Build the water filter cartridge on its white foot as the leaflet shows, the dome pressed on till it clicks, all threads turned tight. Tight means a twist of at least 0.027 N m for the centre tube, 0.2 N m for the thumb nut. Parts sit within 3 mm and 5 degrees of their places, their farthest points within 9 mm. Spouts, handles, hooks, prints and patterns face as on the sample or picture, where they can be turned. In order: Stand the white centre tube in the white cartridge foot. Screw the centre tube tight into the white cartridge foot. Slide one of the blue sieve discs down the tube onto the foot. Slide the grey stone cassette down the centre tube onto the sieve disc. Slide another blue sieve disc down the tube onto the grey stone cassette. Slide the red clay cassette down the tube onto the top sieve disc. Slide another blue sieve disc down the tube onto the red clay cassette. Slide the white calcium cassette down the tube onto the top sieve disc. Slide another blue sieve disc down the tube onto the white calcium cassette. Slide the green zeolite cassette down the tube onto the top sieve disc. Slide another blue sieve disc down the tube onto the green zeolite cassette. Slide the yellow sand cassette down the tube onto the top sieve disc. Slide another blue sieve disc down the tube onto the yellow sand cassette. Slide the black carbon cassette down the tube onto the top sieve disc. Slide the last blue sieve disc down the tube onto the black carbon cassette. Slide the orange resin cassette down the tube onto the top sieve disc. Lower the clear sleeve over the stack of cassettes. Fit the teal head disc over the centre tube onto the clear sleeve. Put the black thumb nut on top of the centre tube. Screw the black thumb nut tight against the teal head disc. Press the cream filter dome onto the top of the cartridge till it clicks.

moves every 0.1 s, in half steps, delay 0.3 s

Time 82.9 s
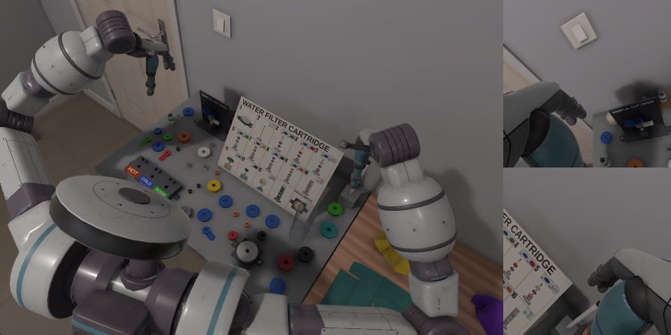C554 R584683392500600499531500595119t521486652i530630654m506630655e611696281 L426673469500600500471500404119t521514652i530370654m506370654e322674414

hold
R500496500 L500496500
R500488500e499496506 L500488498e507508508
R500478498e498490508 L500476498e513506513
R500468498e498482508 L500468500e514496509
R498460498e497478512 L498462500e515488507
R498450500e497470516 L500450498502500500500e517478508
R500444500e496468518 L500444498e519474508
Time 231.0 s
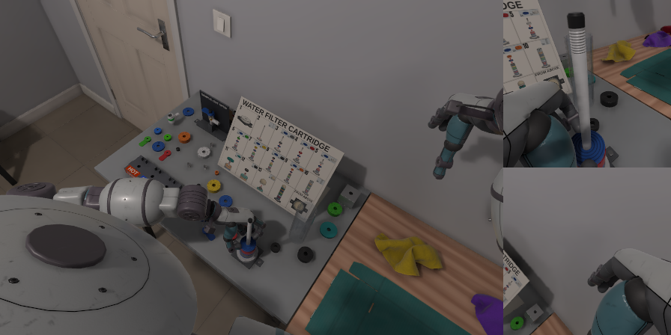C554 R604624362500600500531500595119t521486652i530630654m506630655e625648259 L504745354525588461416500446026t524474633i525410635m509445579e353701358

L494494509500498500500t501502500i500499500
L487492520t500502500i500499500
L477490540500492500500t497505506i498495506m500501505
L465486564500486500500t497507511i497494510m500500507
L455492582498480500500t496506510i498497508m500500507
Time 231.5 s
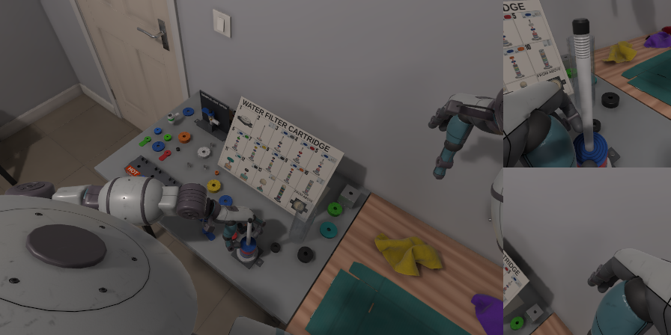C554 R604625362500600500531500595119t521486652i530630654m506630655e625648259 L504744355525588461416500445029t524476634i525408635m509445579e353700359

L453500592498476500500t498502505i499497505m500500508e459472491
L450508596500472500500t500501502m500500506
L450510598500472500500m500500505
L450510596500472500500
L450508598502472500500t501500500
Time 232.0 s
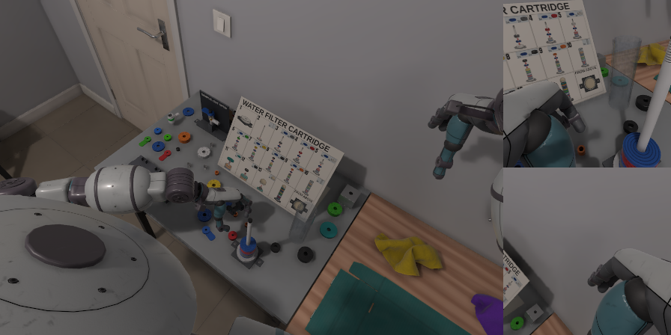C554 R604624362500600500531500595119t521486652i530630654m506630655e625648259 L494742375532588465426499432039t520483644i522402646m509446589e344694357

L450508598502472500500
L450510596502472500500e483488494
L450510596502472500500
L452510596502472500500
L452510596502472502500
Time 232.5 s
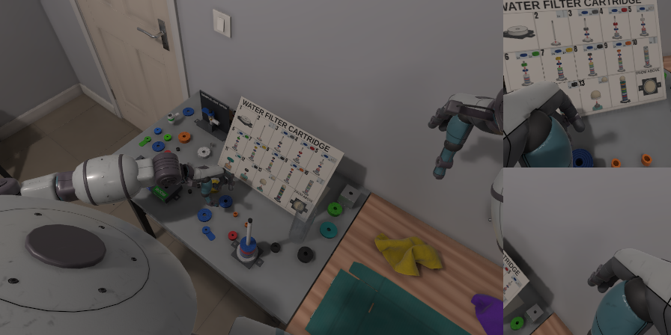C554 R604624362500600500531500595119t521486652i530630654m506630655e625648259 L479745403540588475448499415040t522483645i522400646m509446593e336690353

L452510596502472502500
L452508596502472502500
L454508596502472502500
L456506597502472500500e512502509
L457508595502474500500e516502512
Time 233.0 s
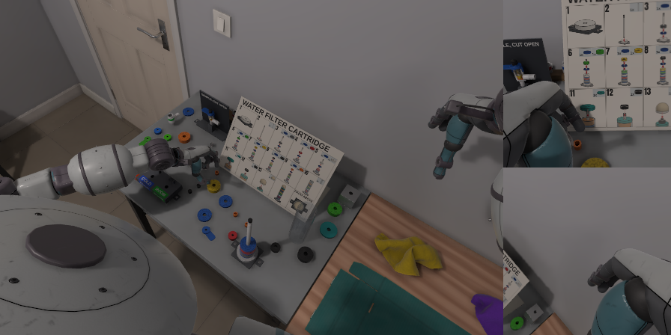C554 R604624362500600500531500595119t521486652i530630654m506630655e625648259 L468747427544588485468499405040t522483645i522400646m509446593e335690353

L462508588502476500500e518506512
L469510575502478500500
L480512553502484500500
L490516528
L498512510
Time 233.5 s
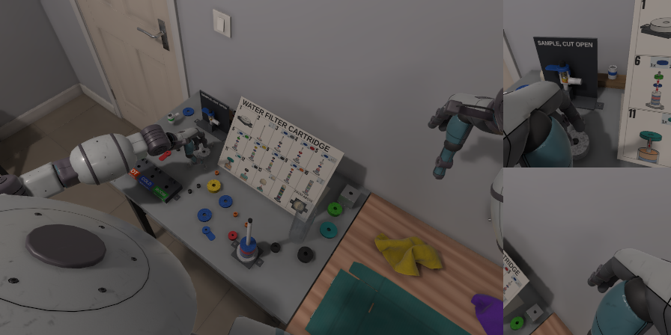C554 R604625362501600500531500595119t521486652i530630654m506630655e625648259 L457749452546588495491499400040t522483645i522400646m509446593e338690355

L500504502502498500500
hold
hold
L502502511
L502508521
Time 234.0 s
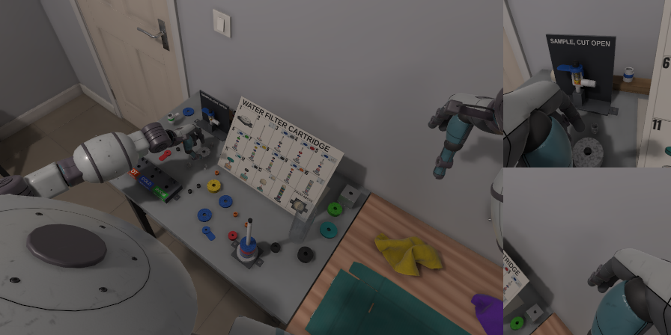C554 R604624362500600500531500595119t521486652i530630654m506630655e625648259 L454751458547588499497500400040t522483645i522400646m509446593e341692356

L502524521
L503540513
L501544504
L500534502500500500500
L500522500
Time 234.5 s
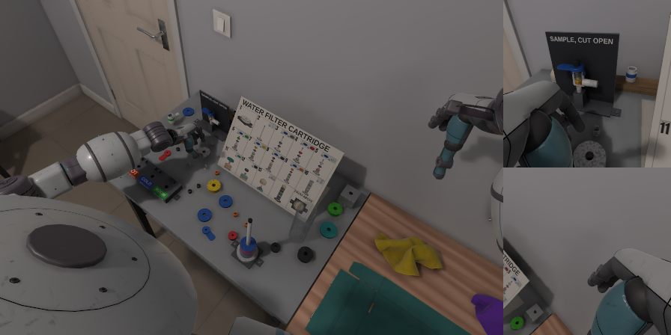C554 R604625362501600500531500595119t521486652i530630654m506630655e625648259 L455755461547589499497500400040t522483645i522400646m509446593e343693357

L500516500
hold
hold
hold
L502506498t501497494i501504494
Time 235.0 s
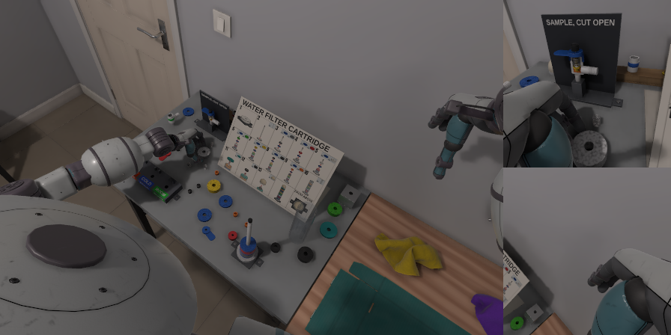C554 R604624362501600500531500595119t521486652i530630654m506630655e625648259 L455762462547588498497500400040t522483645i522400646m509446593e346697357

L506514499t502495492i502505492
L506516499t502496492i502505492e507502504
L506512499t501496493i501504494
L502506500t500496495i501504496
Lt500496497i501504498
Lt500501502i500499500
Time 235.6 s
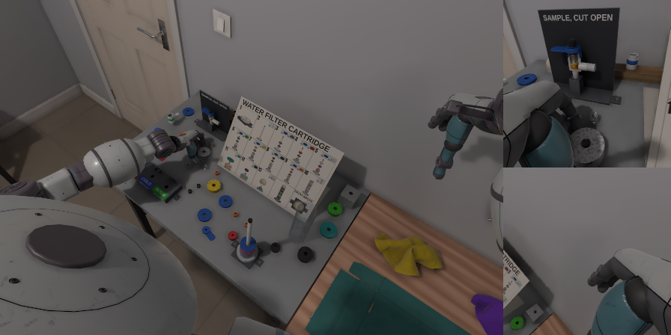C554 R604625362500600500531500595119t521486652i530630654m506630655e625648259 L456764461547588498496500400032t524478638i524406639m509446592e347698357

Lt500500503i500501500m500500499
Lt500498502i500503500m500500496
hold
L500496500t500496499i501503499m500500496
L503486497t500495496i501504498m500500496
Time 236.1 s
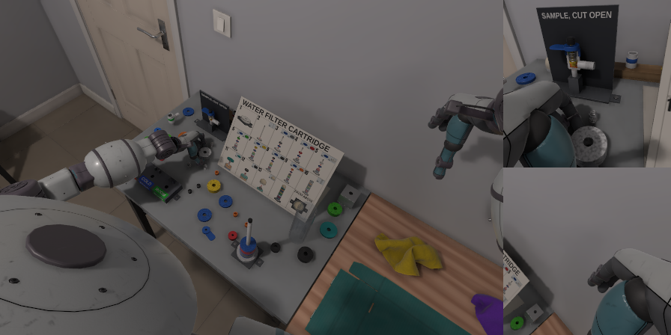C554 R604625362500600500531500595119t521486652i530630654m506630655e625648259 L456765461546589498496500400030t524477635i525408636m509446592e347698357

L505472489500504500500m500500496
L509460475500506500500t500496497m500500496
L518448455500512500500m500500496
L526442436500516500500t500497499m500500496
L529442424500520500500
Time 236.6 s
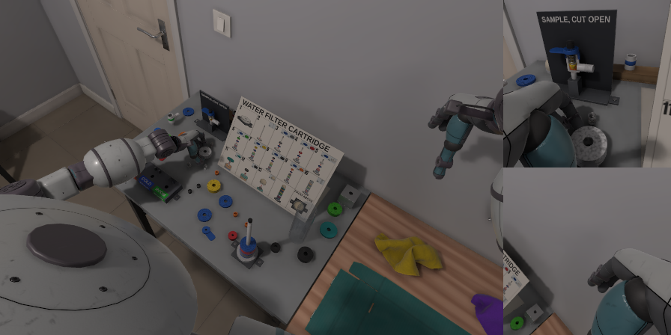C554 R604625362500600499531500595119t521486652i530630654m506630655e625648259 L457762460546589498496500400027t524475634i525409635m509445586e346697357

L533446417498522500500m500499497e470470497
L535446416498522500500e473470500
L537446416498522500500e480474500
L537448414498524502500e485478501
L539446416500524500500e489480504
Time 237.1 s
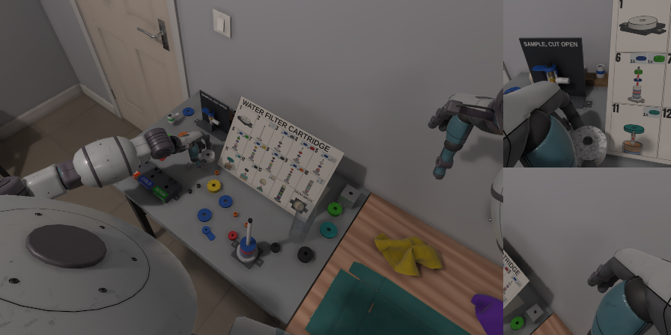C554 R604625362500600500531500595119t521486652i530630654m506630655e625648259 L463748443545589492482500402027t524474633i525409635m509445580e339691355

L539448416500522500500e492482507
L541448417498522502500
L543446417498524502500
L543448417498524500500
L543448415498522500500
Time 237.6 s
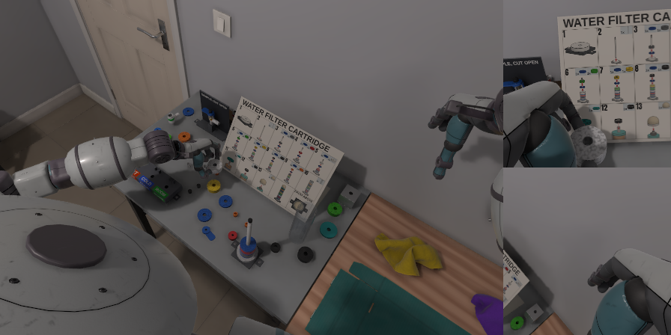C554 R604625362500600499531500595119t521486652i530630654m506630655e625648259 L472734421542589484463501407028t524474633i525409635m509444579e335686356

L541448415500522502500
L541448415500524502500
L541448417500524500500e522488523
L543450417498522500500e527488526
L542446419498522500500
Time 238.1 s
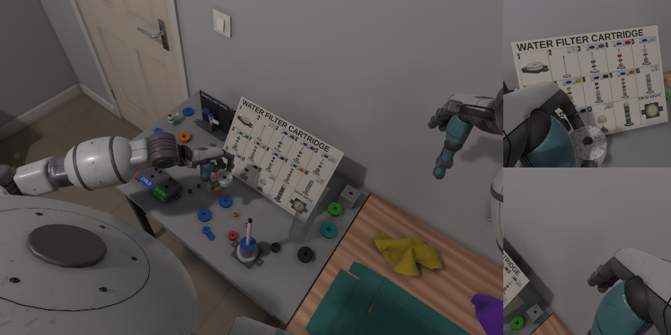C554 R604625362500600499531500595119t521486652i530630654m506630655e625648259 L483720399537590476445500416028t524474633i525409635m509444579e337683359

L542448419498522500500
L542448419498522500500
L542448419496522499500
L541450417497522497500
L537464424497522497500
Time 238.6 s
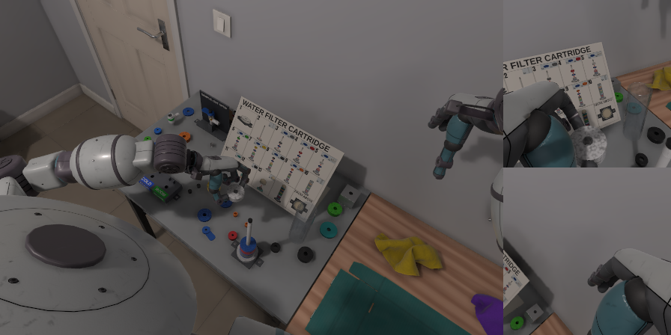C554 R604625362501600499531500595119t521486652i530630654m506630655e625648259 L494707376532590469430500429027t524474633i525409635m509444579e345681366

L533480435498518500500
L522498458498512500500
L511512480
L503514495498502500500
hold
